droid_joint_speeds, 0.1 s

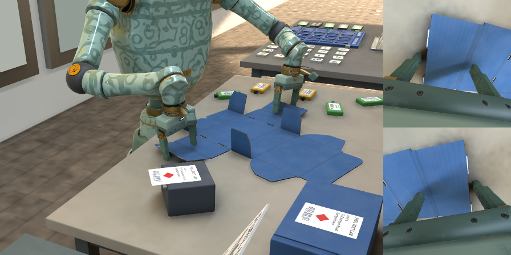R joints 36 42 -36 98 95 -115 68, 459 -277 20, -1 14 -99, 4 -99 -14, 96. L joints 44 44 -53 103 94 -106 81, 444 224 20, 0 -13 -99, 3 -99 13, 95. Torso joints 329. Base. Camera 1364 -1011 589, -70 60 -40, 65 76 0

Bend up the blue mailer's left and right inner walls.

[0.05, -0.05, -0.05, 0.03, 0.04, -0.03, 0.11, 0.13, 0.00, -0.04, 0.00, 0.04, -0.01, 0.04, 0.04, 0.14, 0.000, 0.000, 0.000, 0.00]
